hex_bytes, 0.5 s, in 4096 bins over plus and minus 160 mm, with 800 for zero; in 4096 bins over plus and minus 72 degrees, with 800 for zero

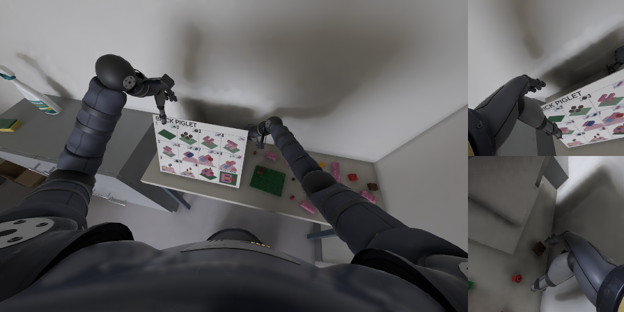R 80 690 510, 6 99 13, -91 0 41, 93, tips 15 -7 124, 24 101 126, 6 101 125, -10 40 66, -21 39 59. L -237 397 441, 0 100 0, -9 0 -100, 96, tips 15 12 123, 21 -106 124, 4 -106 125, -13 -107 122, -28 -104 102. Base. Camera 1507, 0 85 52, 100 0 0

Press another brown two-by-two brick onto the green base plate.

7FD8C981F8017FE808079800800800800800800800800800800800800800800800800800800800800800000800800800800800800800800800800800800800800800800800800
